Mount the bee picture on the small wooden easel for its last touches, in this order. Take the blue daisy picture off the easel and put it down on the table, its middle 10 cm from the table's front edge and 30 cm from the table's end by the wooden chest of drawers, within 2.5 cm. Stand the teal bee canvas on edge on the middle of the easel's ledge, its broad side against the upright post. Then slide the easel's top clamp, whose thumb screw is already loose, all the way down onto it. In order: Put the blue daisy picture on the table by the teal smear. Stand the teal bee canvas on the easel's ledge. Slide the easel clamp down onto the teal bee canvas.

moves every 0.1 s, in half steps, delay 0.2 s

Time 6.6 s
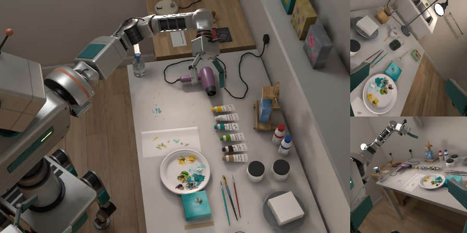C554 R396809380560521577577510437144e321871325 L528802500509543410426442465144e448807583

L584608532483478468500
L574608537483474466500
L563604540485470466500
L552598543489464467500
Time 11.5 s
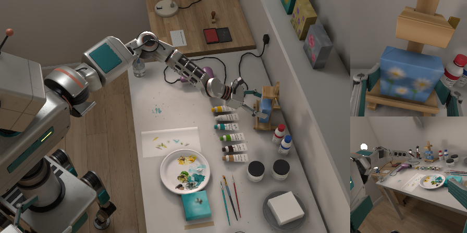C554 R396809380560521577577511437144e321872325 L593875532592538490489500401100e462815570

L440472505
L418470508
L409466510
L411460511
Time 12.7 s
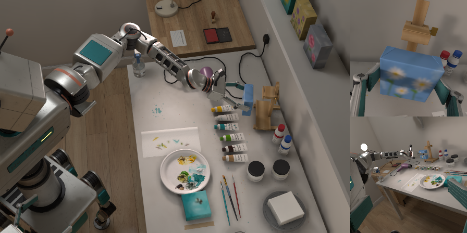C554 R396809380560521577577510437144e321872325 L571864534592538490489500401100e443817586

L423490512502498534500e453504525
L406488513502498540500
L396490512504500547500
L392492513504500549500
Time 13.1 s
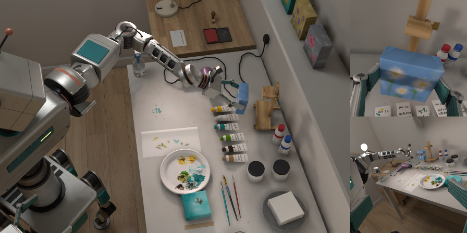C554 R396809380560521577577510437144e321871326 L561862536585552491491499400100e437818590

L390490512504500549500
L389490514504500549500
L389492514504500549500e478494510
L388496516504500549500e483494507
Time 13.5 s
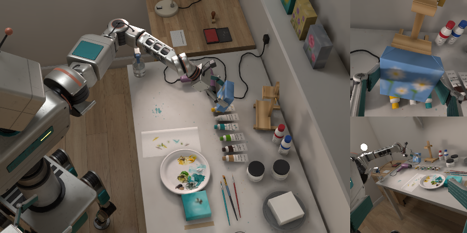C554 R396809380560521577577511437144e321871326 L545861538571570493491499400100e432817593

L390502517506500550500e491492503
L390506517506498550500e493486504
L390514517505498552500e498484501
L390518517503498551500
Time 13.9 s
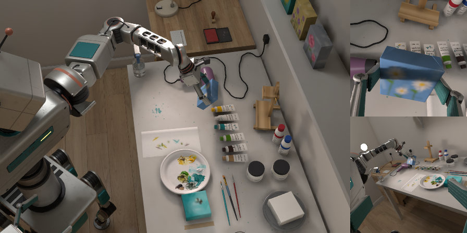C554 R396809380560521577577510437144e321871326 L527861541549587495491499400100e428816594

L390524519503498551500
L390528517506498550500
L390534517506498550500
L390538517506498550500e496480501
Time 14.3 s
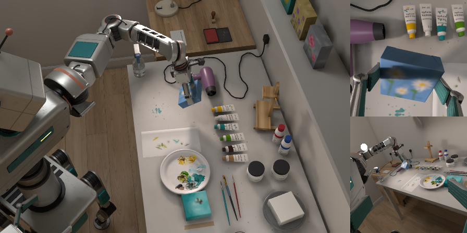C554 R396809380560521577577510437144e321871325 L506865544519598497492499400100e426812595

L390542519504498549500e496484501
L390544519504498549500e496484501
L390544519506498550500e498480499
L390546519506498550500e501480498
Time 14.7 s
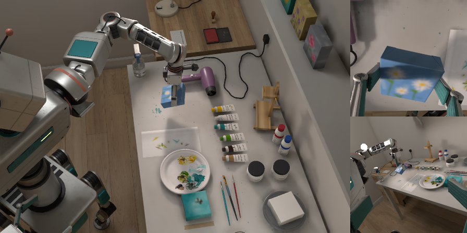C554 R396809380560521577577510437144e321871325 L488871547492600500492499400100e424809596

L404550514506498544500e502486499
L421558513503498537500
L449568510501498523500
L474572504500498513500
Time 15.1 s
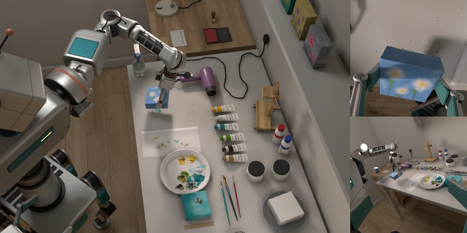C554 R396809380560521577577511437144e321871325 L473878549469595502493500400100e424806596

L491562501
L498544499
L499524502
hold
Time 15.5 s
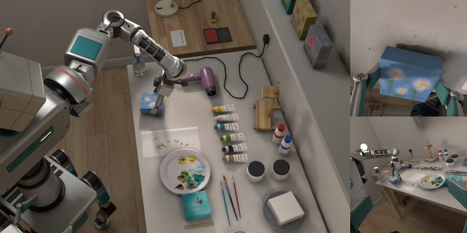C554 R396809380560521577577510437144e321871326 L468890550461592502494500400100e426807595

hold
hold
L500500500500500500527
hold
hold
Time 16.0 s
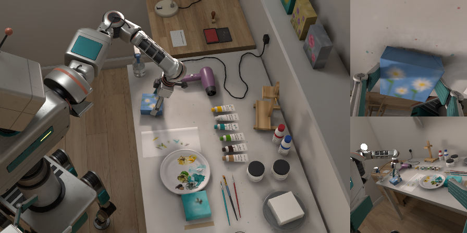C554 R396809380560521577577510437144e321871326 L468892550462592503494500400100e426807595

hold
L500496500
L500472500
L501444496e491494501
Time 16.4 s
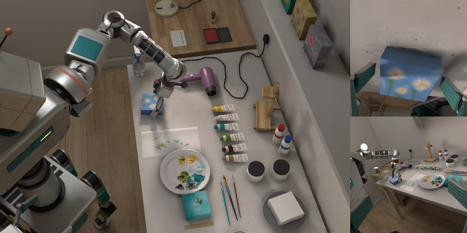C554 R396809380560521577577510437144e321871326 L468892550462592503494500400128e426807595

L506424481e501490498
L514420462501498498500e517492493
L525438430501496498500
L535462404501496498500
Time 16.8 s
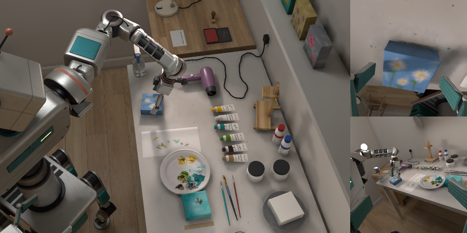C554 R396809380560521577577511437144e321872325 L468884550462592502494500400128e425806595

L541484385501494498500
L547494374501494496500
L547494372499494496500
L545494372500494494500
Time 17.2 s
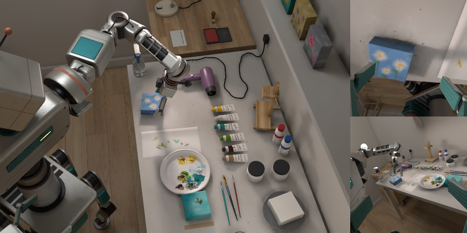C554 R396809380560521577577510437144e321871326 L473876536463593502496501400128e435807591

L547494372498494493500
L548496370500492494500
L547494372498492493500
L548494370500492494500
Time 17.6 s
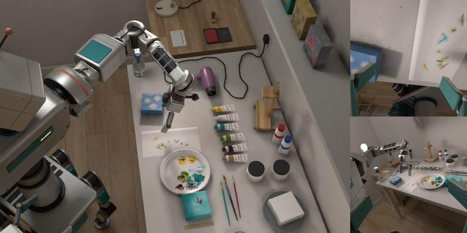C554 R396809380560521577577510437144e321871326 L481875514466594501500502400128e452811580

L547494372500494494500
L546494370500494494500e572516401
L545494372498494493500
L547494372498494493500
